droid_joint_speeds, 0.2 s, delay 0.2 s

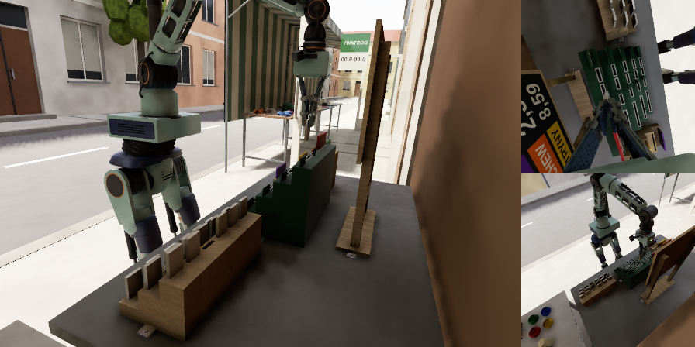R joints 22 36 28 82 -17 66 -79, 588 -35 335, 1 0 -100, -100 5 -1, 6. Torso joints 434. Base. Camera 763 -888 422, -33 90 -29, 93 36 4

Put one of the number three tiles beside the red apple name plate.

[-0.12, 0.12, -0.03, 0.02, -0.05, -0.12, 0.13, 1.00, 0.000, 0.000, 0.000, 0.00]
